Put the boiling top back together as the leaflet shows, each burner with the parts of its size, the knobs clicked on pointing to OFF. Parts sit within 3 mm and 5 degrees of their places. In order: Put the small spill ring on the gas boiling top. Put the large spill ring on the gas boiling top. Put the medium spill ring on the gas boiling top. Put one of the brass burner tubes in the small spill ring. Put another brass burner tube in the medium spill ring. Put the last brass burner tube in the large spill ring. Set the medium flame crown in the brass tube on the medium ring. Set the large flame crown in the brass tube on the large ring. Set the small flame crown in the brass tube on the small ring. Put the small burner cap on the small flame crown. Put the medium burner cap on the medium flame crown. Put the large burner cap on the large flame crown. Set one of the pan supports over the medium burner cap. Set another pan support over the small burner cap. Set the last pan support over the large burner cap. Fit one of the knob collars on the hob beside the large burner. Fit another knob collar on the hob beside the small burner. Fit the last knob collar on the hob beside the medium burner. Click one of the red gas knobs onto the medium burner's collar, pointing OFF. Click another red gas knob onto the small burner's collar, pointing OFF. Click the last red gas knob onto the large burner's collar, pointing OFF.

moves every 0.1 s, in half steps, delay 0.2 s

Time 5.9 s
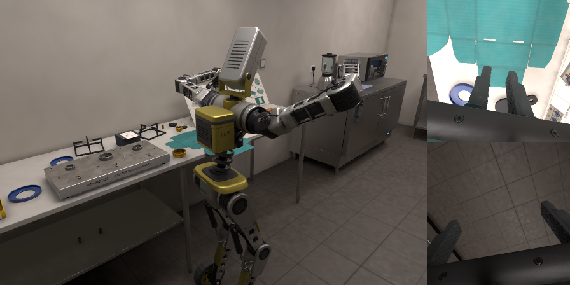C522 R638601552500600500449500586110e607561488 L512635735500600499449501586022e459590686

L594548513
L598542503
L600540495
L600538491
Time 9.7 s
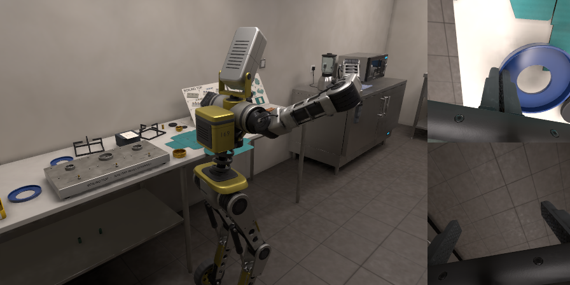C522 R638602552500600500449500586110e607561488 L554665727500600500449500586003e495624692

L412458473
L414458473
L422460476
L432462476e436336466
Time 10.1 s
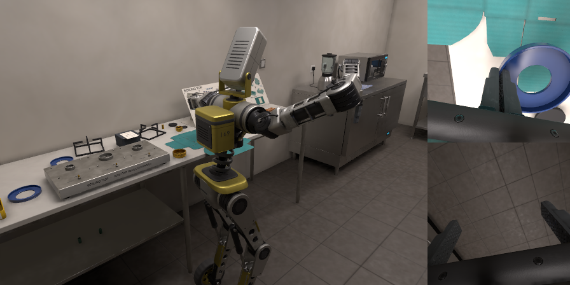C522 R638601552500600500449500586110e607561488 L533654720500600500449500586003e467607690

L430462476500500500500e452358452
L420460476
L420464476
L432468480
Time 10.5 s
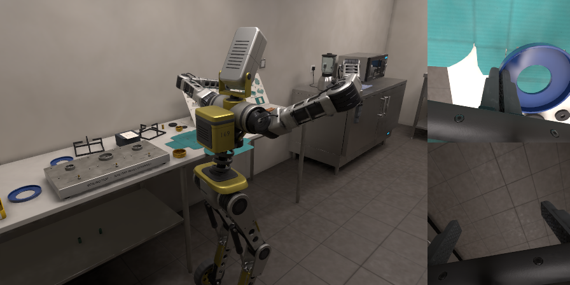C522 R638601552500600500449500586110e607561488 L517646715500600500449500586003e455575680

L448474486
L464482490
L480490494
L492496496
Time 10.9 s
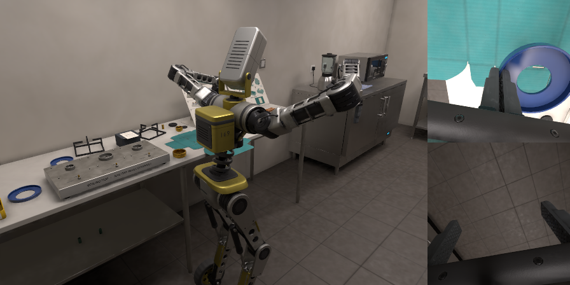C522 R638601552500600500449500586110e607561488 L505641711500600500449500586003e450566671

L498500500
hold
hold
hold
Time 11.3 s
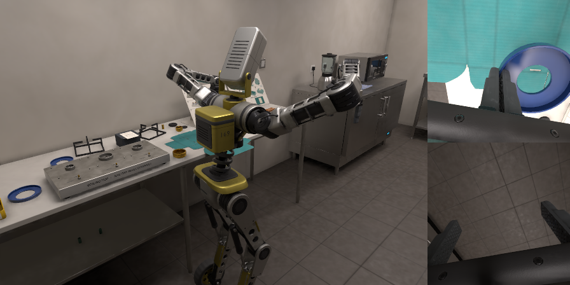C522 R638601552500600500449500586110e607561488 L503640710500600500449500586003e448565668

hold
B493500501
B482500501
B469500501
B458500502
L498498498 B449500503
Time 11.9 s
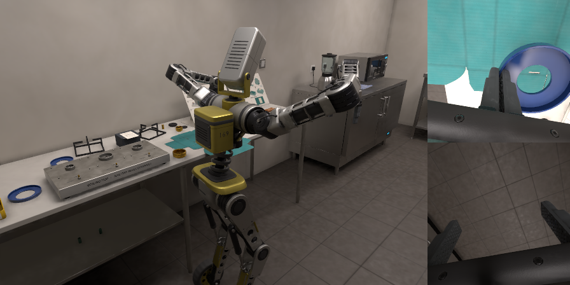C522 R634602550499600500449500586110e601561485 L499640708500600500449500586003e442565665

B443500503
B440500503
B439500503
B440499504
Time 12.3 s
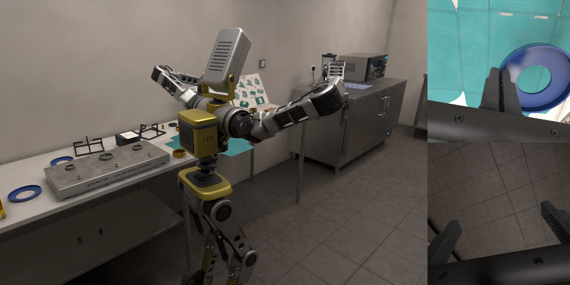C522 R614601539500600500448500585110e581561473 L478640696500600500448500585003e420565651

B444499503
B451500503
B461500502
B472500501
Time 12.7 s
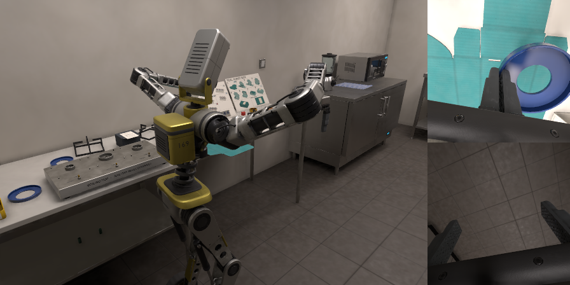C522 R592601526500600500447500585110e560561461 L454640681500600500447500585003e398565637

B484500501
B495500502
B501500506
B502500514
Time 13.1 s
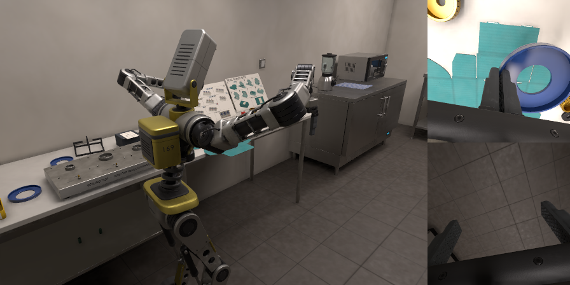C522 R582601520500600500447500585110e553561456 L444640675500600500447500585003e390565632

B500500523
B499500531
R498500502 L498500500 B499500538
L498500500500498500500 B500500545
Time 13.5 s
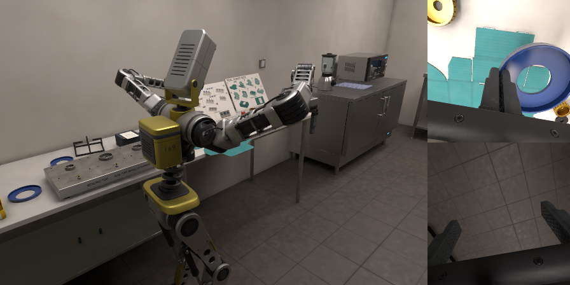C522 R584601527500600500442500582110e559561463 L437640675500600500442500582003e384565628

R500500502 B500500552
B500500559
B499500564
B500500569
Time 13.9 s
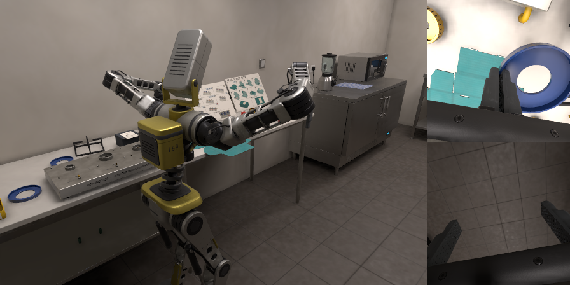C522 R583602543500600500432500574110e566561475 L420640671500600500432500573003e374565619

R500500500 B500500573
L498500500 B500500576
B500500578
B500500580
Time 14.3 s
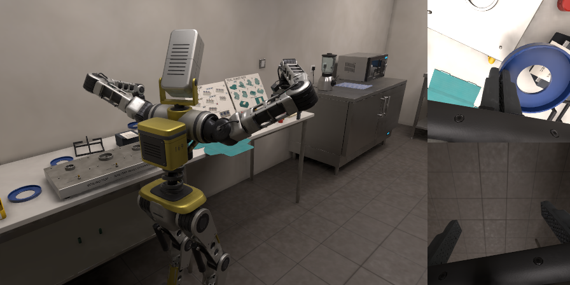C522 R578602573500600500417500555110e578561506 L388640657500600500416500555003e355565592

B500500581
B500500580
B500500579
R500500500 B500500577
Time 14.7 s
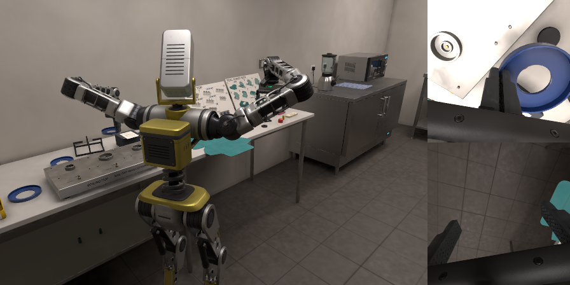C522 R564601601500600500406500533110e581561536 L359640636500600500405500532003e344565564

B500500574
B500500570
B500500566
B500500561
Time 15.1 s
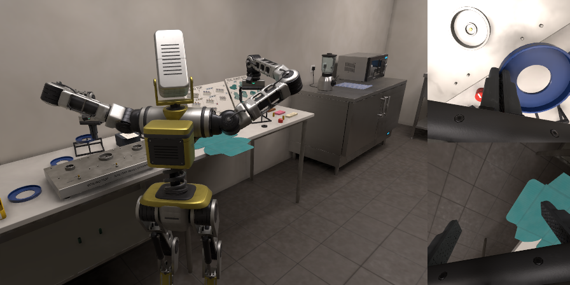C522 R546601623500600500401500510110e578561564 L338640609500600500400500509003e340565537

B500500555
B500500549
R502500500 L502498502 B500500542
B500500534
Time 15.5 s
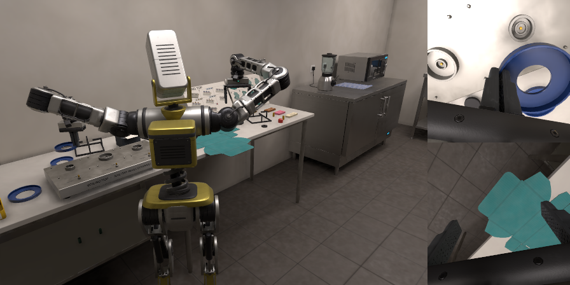C522 R528601637500600500400500492110e571561584 L327640586500600500400500491003e341565516

B500500526
B500500518
R502500498 L500500502 B500500510
hold
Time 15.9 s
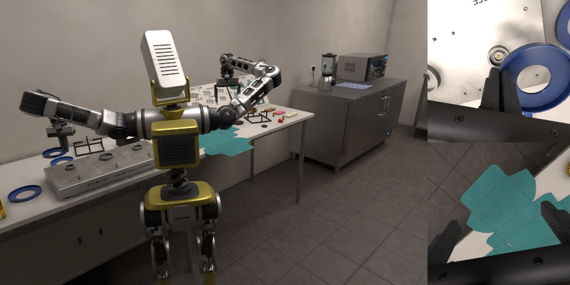C522 R518601644500600500402500482110e566561593 L322640573500600500402500481003e343565506

hold
L506510512500480500500
L514520528500458500500
L520530542500440500500
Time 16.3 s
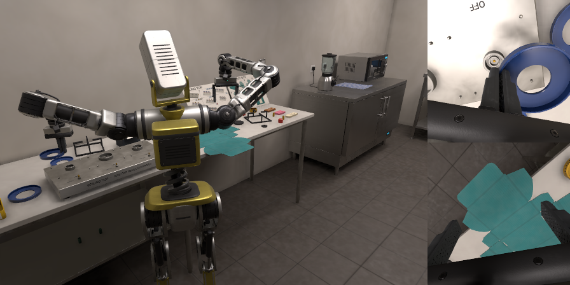C522 R517601644500600500402500481110e566561593 L322640571500600500402500480003e343565505

L524536548500428500500
L522538546502430500500
L518536538502438500500
L512532524500456500500
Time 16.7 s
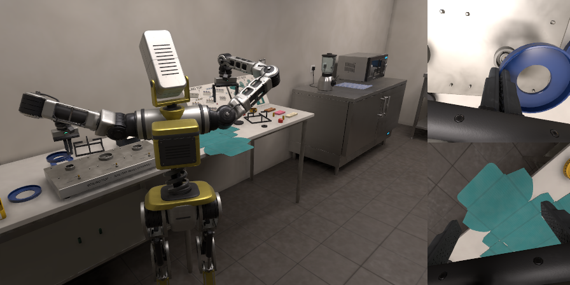C522 R517601644500600500402500481110e566561593 L327647581500600500423500436003e337569515

L508526514500476500500
L504514508500490500500
hold
hold
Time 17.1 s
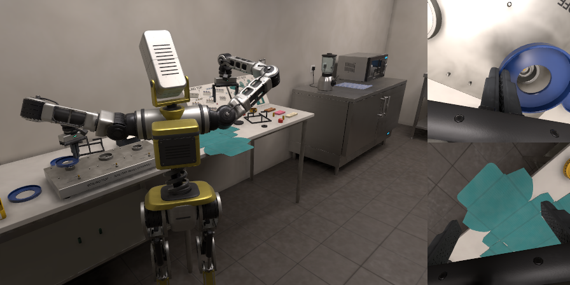C522 R517601644500600500402500481110e566561593 L329654586501600500444500417003e334574519

hold
L500500500
L500502500
L500510502
L500520506
L500522506
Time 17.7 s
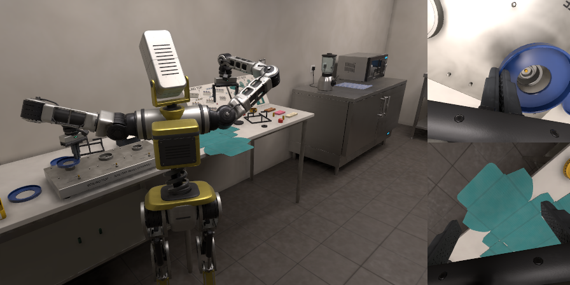C522 R517601644500600500402500481110e566561593 L329655586500600500445500417003e334574519

L500518502
R500500500 L502516500
L500516500
L500516500
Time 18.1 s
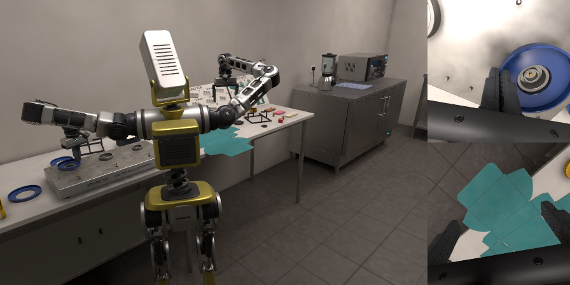C522 R517601644500600500402500481110e566561593 L329659587501600500445500417003e333577520

L500514500
L500508500
hold
hold
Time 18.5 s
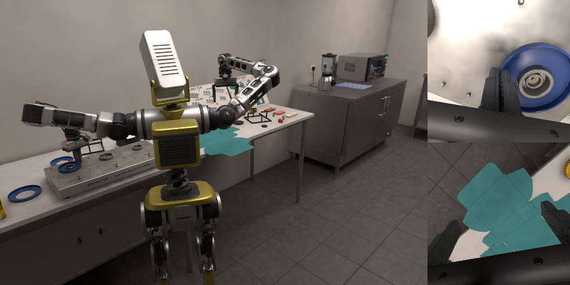C522 R517601644500600500402500481110e566561593 L329662587501600500445500417003e332579521

L500500500500500500513
hold
hold
hold
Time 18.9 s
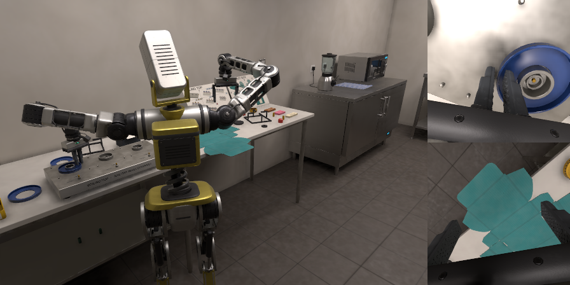C522 R517601644500600500402500481110e566561593 L329662587500600500445500417016e332579521

L498490498
L496470496
L480462484500506500500
L454468464502514500500
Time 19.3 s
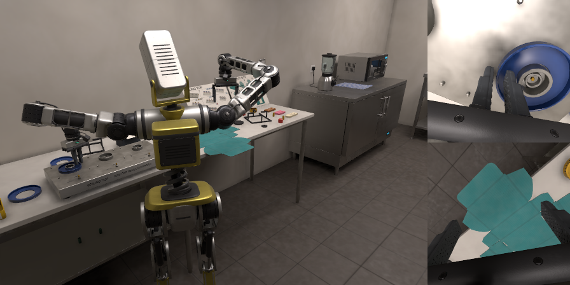C522 R517601644500600500402500481110e566561593 L329661587500600500445500417016e332578521

L432480446500518500506
L422492436500522500500
L418500434500524500500
L416504433500524500500
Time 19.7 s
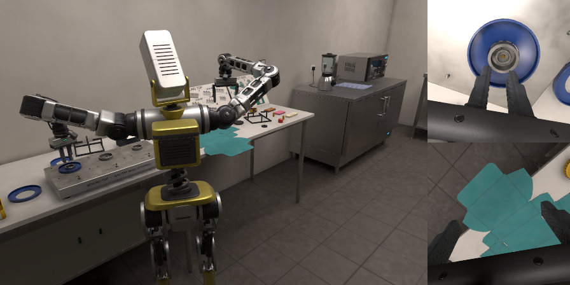C522 R517601644500600500402500481110e566561593 L315655576500600500434501425022e337569514

L416506433500524502500
L418508434498524502500
L418508434498524500500
L418510436500524500500
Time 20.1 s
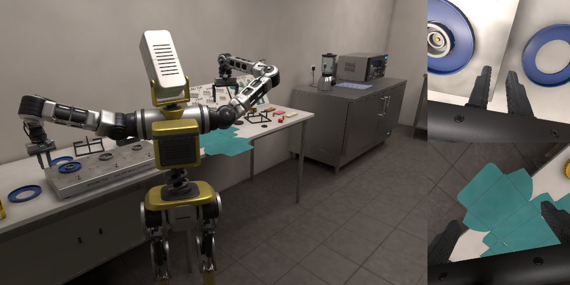C522 R517601644500600500402500481110e566561593 L297656561500600500422500438022e338570510

L418510434500524502500
L418510434500524502500
L424512440498522500500
L436518450498520500500
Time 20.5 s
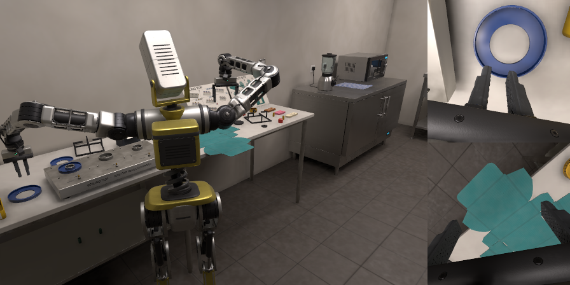C522 R517601644500600500402500481110e566561593 L279658546501600501412501453022e336577510

L452524464500514502500
L472526478500508502500
L488520490
hold
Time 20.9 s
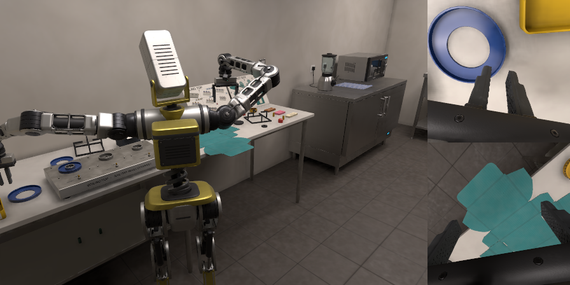C522 R517601644500600500402500481110e566561593 L268662538501600501407501463022e333584513

hold
hold
L500522500
L500544500
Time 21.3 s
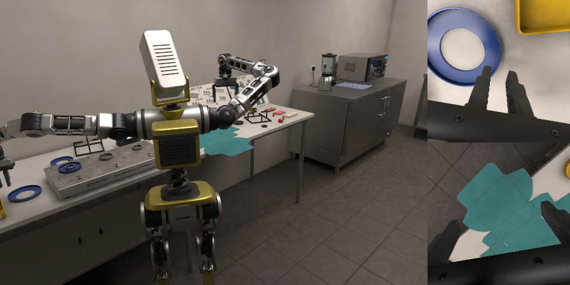C522 R517601644500600500402500481110e566561593 L268664537500600500407500463022e332586515

L498550502
L500546502
L500536500
L500526500
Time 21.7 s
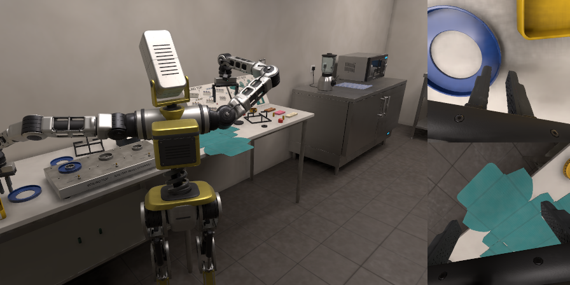C522 R517601644500600500402500481110e566561593 L267674537500600500407501463022e331591517

L500514500
hold
hold
L500498500500500500478
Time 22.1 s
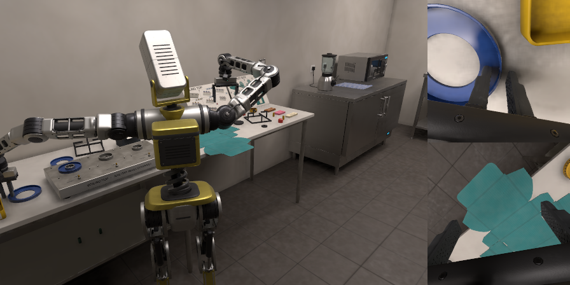C522 R517601644500600500402500481110e566561593 L267677537500600500407500463022e330593519

hold
L500500500
hold
hold
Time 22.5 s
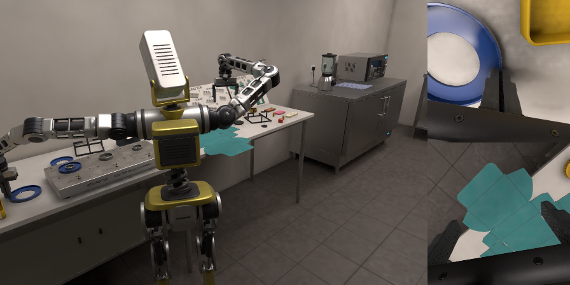C522 R517601644500600500402500481110e566561593 L267677537500600500407500463003e330593519

hold
L500478500
L502452502
L508424506
L518412514
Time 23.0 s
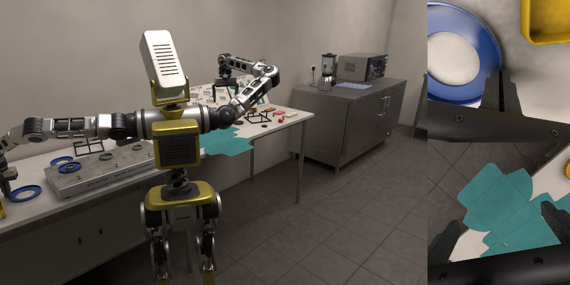C522 R516601644500600500402500481110e566561593 L267674537500600500407500463003e331590517

L540424532
L564446552
L578464566e520450484
L582476568
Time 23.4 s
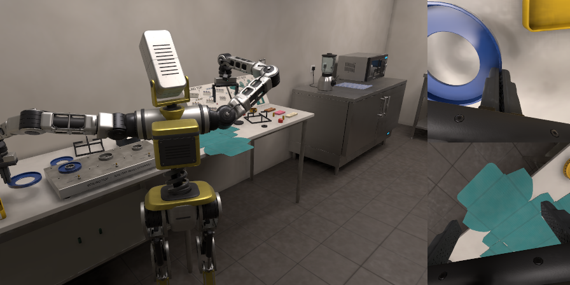C522 R517601644500600500402500481110e566561593 L274658543500600500407500463003e335578510

L584488571
L584494571
L584498571
L582498570
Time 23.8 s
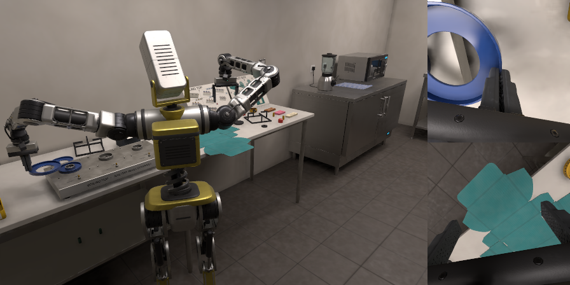C522 R517601644500600500402500481110e566561593 L292653558500600500407500463003e338571509

L584498571
L584498571
L584496571
L584496571
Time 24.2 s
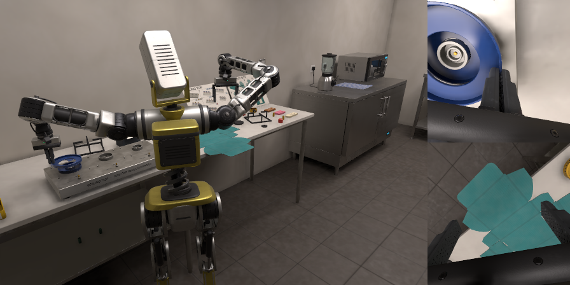C522 R517601644500600500402500481110e566561593 L308652572500600500407500463003e338571511

L584498571
L582500568
L574502562
L562506552
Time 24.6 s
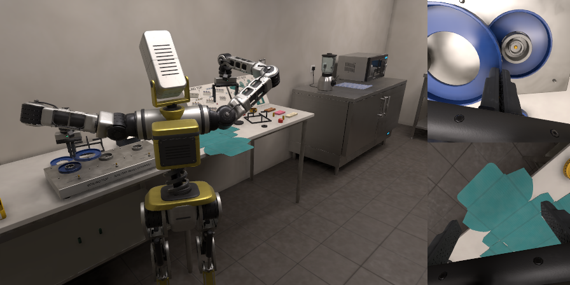C522 R517601644500600500402500481110e566561593 L329652589500600500407500463003e331583520

L542510536
L524514520
L512508510
hold
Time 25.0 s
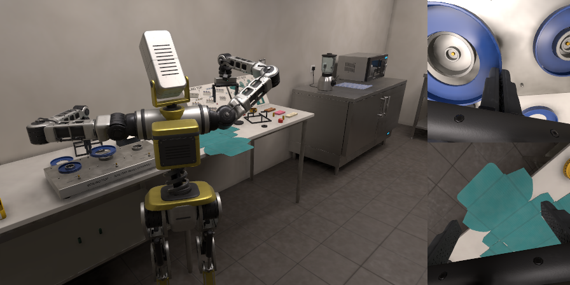C522 R517601644500600500402500481110e566561593 L340653599500600500407500463003e329600527

hold
L500500500
L500502500
L498514500500500498500
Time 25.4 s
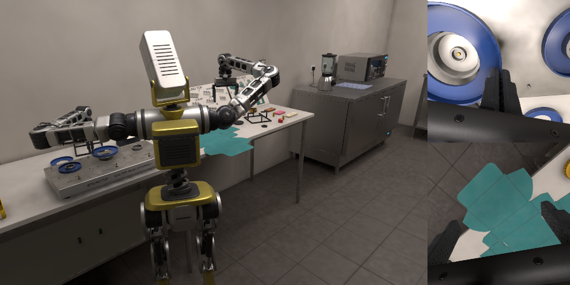C522 R517601644500600500402500481110e566561593 L342654600500600500407500463003e329604529

L498526500
L500526500500500498500
L500524500
L500522498
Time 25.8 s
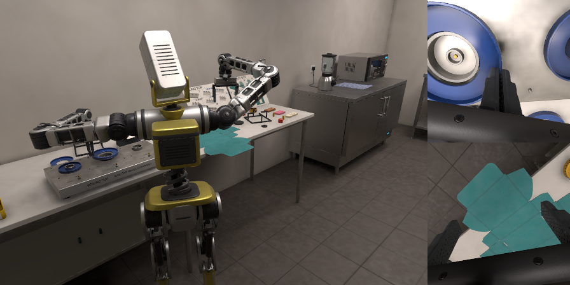C522 R517601644500600500402500481110e566561593 L341659600501600500407501463003e329604529

L502518500
L500510500
hold
hold
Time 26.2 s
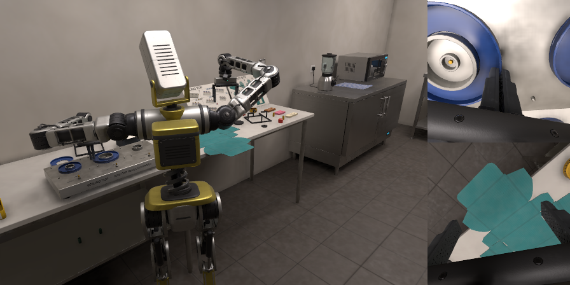C522 R517601644500600500402500481110e566561593 L342662600501600500407502463003e329605528

hold
L500502500500500500513
hold
hold
hold
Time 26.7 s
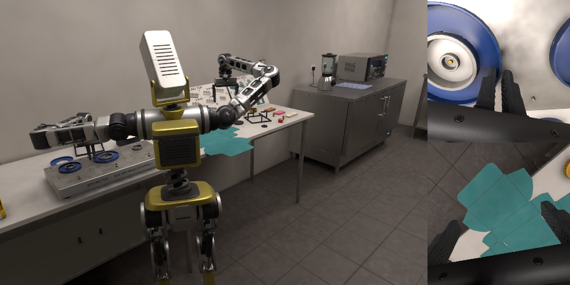C522 R517601644500600500402500481110e566561593 L341663600501600500407502463016e329605528

L500488500
L500468500
L492460504500504500500
L478470512500510500500
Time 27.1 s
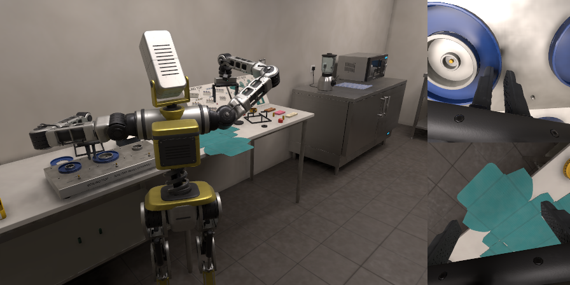C522 R517601644500600500402500481110e566561593 L341661600501600500407502463016e329605528

L458488524500518500506
L436500538500528502500
L422506548500534502500
L416510549500536502500
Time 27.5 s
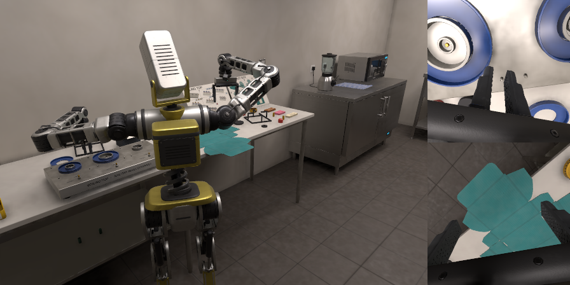C522 R517601644500600500402500481110e566561593 L334655604501600501404502473022e329608531

L414512551500538502500
L412514551500538502500
L418516548500536502500
L428522542500532502500
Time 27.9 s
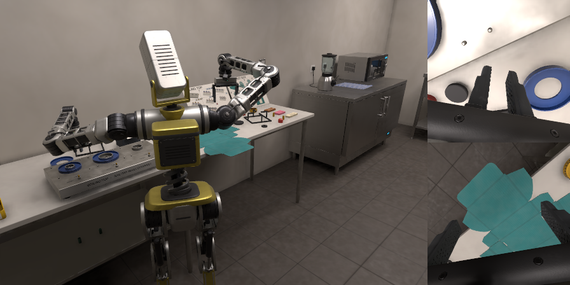C522 R517601644500600500402500481110e566561593 L313658616502600500400502505022e333618549

L446526532500524504500
L468526520502512504500
L484520508502506504500
L492510502
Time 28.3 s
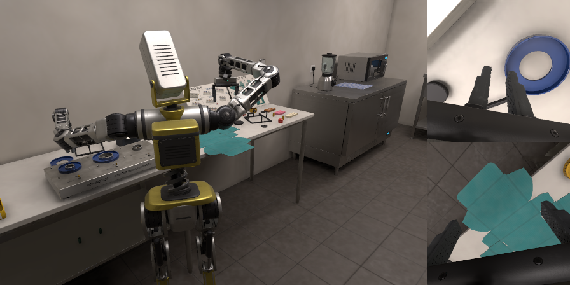C522 R517601644500600500402500481110e566561593 L302663623501600500403501523022e336618561

hold
hold
hold
L496522500
L494544498
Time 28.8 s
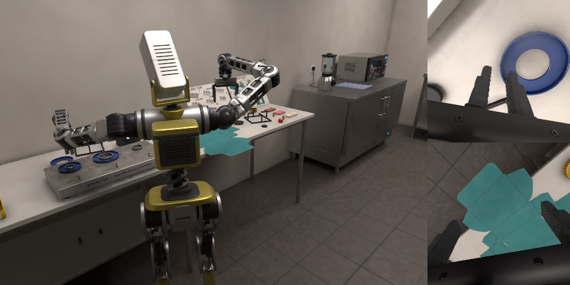C522 R517601644500600500402500481110e566561593 L301664624500600500403500524022e336618561

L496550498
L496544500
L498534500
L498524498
